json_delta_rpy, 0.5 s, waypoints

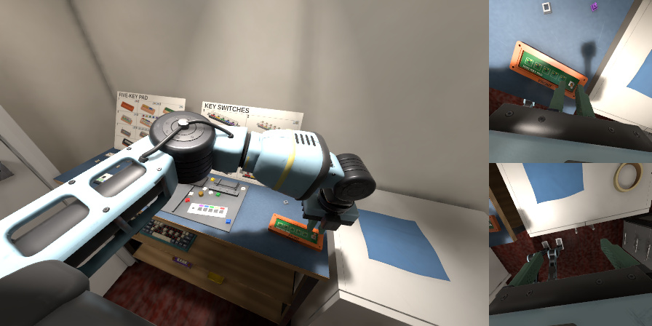R 415 -378 200, 0 0 -100, 0 -100 0, 110. L 501 -81 54, 8 4 -100, 15 -99 -2, 20. Base. Camera 194 27 472, 76 25 -60, 32 -95 0

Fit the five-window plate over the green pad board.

{"right": {"position": {"x": 0.0, "y": 0.3, "z": 0.1}}, "left": {"position": {"x": -4.3, "y": 117.9, "z": 1.4}, "rotation": {"roll": -0.8, "pitch": 1.4, "yaw": 29.7}, "grip": 0.42}, "base": {"forward": -0.1, "left": 0.1, "turn_left": 0.0}}
